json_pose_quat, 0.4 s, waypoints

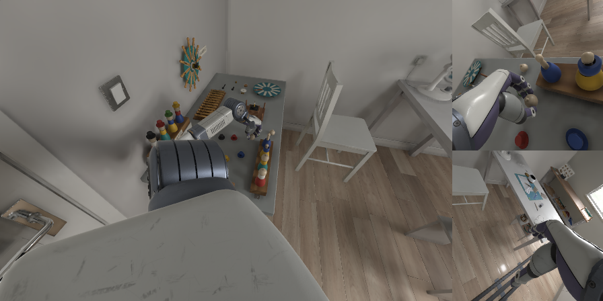R 621 67 1240, 0 0 -100, 100 0 0, 96, tips 15 -12 123, 21 106 124, 4 106 125, -13 107 122, -28 104 102. L 410 626 839, 0 0 -100, -98 -20 0, 23, tips 15 -28 124, 23 -66 125, 6 -64 125, -10 -40 60, -21 -40 55. Base. Head 71 48. Camera 76 74 1435, 22 63 -75, 94 -33 0
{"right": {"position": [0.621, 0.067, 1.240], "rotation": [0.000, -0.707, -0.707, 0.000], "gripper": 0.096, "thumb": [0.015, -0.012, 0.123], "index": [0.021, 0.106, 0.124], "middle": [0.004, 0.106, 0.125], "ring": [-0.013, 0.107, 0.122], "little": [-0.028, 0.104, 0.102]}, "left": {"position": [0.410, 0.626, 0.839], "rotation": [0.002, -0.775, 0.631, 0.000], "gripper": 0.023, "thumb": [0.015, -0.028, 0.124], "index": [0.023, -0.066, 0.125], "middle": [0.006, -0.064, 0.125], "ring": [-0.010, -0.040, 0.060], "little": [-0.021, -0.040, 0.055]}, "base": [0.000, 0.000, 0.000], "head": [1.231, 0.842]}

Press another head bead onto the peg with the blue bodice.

{"right": {"position": [0.621, 0.066, 1.240]}, "left": {"position": [0.414, 0.581, 0.914], "rotation": [0.000, -0.729, 0.684, -0.001], "gripper": 0.008, "thumb": [0.016, -0.042, 0.120], "index": [0.022, -0.060, 0.123], "middle": [0.006, -0.057, 0.122], "ring": [-0.010, -0.041, 0.058], "little": [-0.021, -0.041, 0.052]}}
